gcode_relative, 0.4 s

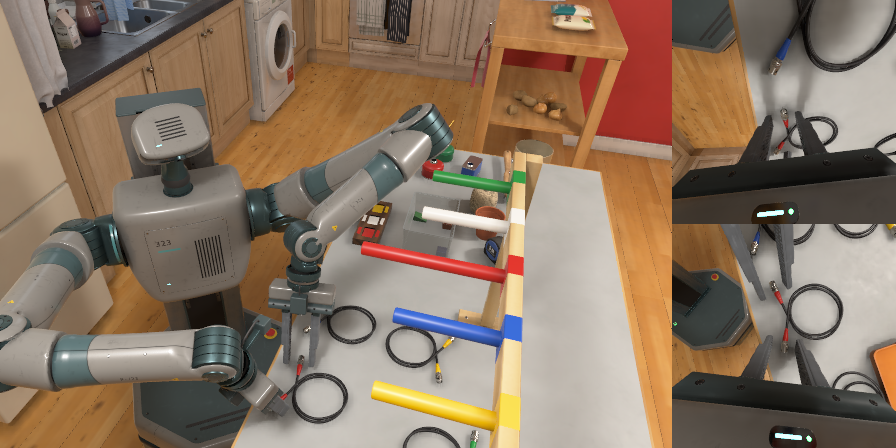R 543 97 21, -18 33 -93, 88 48 0, 42. L 464 173 22, 33 -17 -93, 46 89 0, 42. Camera 1115 19 907, -74 26 -62, 33 94 1

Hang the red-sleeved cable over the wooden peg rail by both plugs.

T1 G91 G1 X0.5 Y-0.2 Z-1.3 A0.4 B-0.1 C0.0 S2.0
T2 G91 G1 X0.4 Y-0.1 Z0.1 A0.0 B0.0 C0.0 S2.0
